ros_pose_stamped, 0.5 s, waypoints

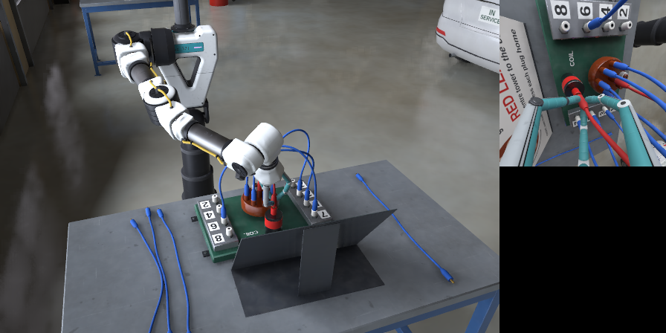R 572 171 169, -35 21 -91, -77 50 41, 11, tips 0 -11 197, 8 7 199, -10 9 199. Base. Camera 1531 -144 935, -82 21 -54, 25 97 -1
pose: {position: {x: 0.5719, y: 0.1708, z: 0.1686}, orientation: {x: 0.467, y: -0.860, z: -0.179, w: 0.105}}
gripper: {position: 0.0105}
thumb: {thumb_x: 0.0000, thumb_y: -0.0113, thumb_z: 0.1970}
index: {index_x: 0.0075, index_y: 0.0071, index_z: 0.1986}
middle: {middle_x: -0.0101, middle_y: 0.0086, middle_z: 0.1988}
base: {forward: 0.0000, left: 0.0000, turn_left: 0.000}

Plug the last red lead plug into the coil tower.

pose: {position: {x: 0.5724, y: 0.1706, z: 0.1493}, orientation: {x: 0.467, y: -0.860, z: -0.179, w: 0.105}}
gripper: {position: 0.0360}
thumb: {thumb_x: 0.0000, thumb_y: 0.0141, thumb_z: 0.1861}
index: {index_x: -0.0274, index_y: -0.0129, index_z: 0.1787}
middle: {middle_x: 0.0259, middle_y: -0.0144, middle_z: 0.1778}
base: {forward: 0.0000, left: -0.0001, turn_left: 0.000}
